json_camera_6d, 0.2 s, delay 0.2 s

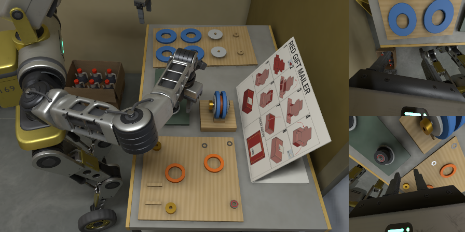R 28 -33 996, -1 59 81, 87 40 -29, 36. L -126 -444 1286, 0 60 80, -27 77 -57, 83. Base. Camera 909, 0 -60 -80
{"right": {"position": [0.028, -0.033, 0.996], "rotation": [0.496, -0.698, 0.517, 0.868, 0.403, -0.289], "gripper": 0.036}, "left": {"position": [-0.126, -0.444, 1.286], "rotation": [0.964, 0.214, -0.160, -0.267, 0.774, -0.574], "gripper": 0.083}, "base": [0.000, 0.000, 0.000]}

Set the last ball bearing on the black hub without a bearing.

{"right": {"position": [0.075, 0.049, 0.959], "rotation": [0.496, -0.696, 0.519, 0.868, 0.402, -0.291], "gripper": 0.036}, "left": {"position": [-0.126, -0.444, 1.286], "rotation": [0.964, 0.214, -0.160, -0.267, 0.774, -0.574], "gripper": 0.083}, "base": [0.000, 0.000, 0.000]}
